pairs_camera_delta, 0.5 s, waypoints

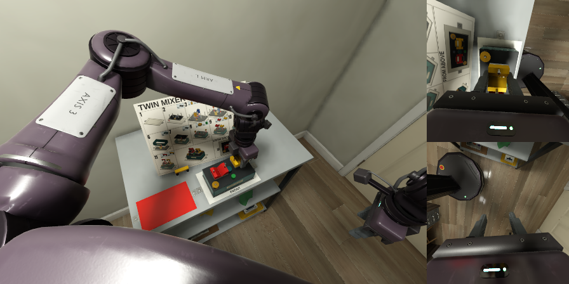R 373 210 467, 0 60 80, 69 -58 43, 50. L 96 65 676, 1 60 80, 44 72 -54, 39. Base. Head 17 53. Camera 692, 0 -60 -80

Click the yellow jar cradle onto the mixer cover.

R: position x=+0 y=+0 z=+0 | L: position x=+1 y=+7 z=+8 grip=-10 | base forward=+0 left=+0 turn_left=+0.0
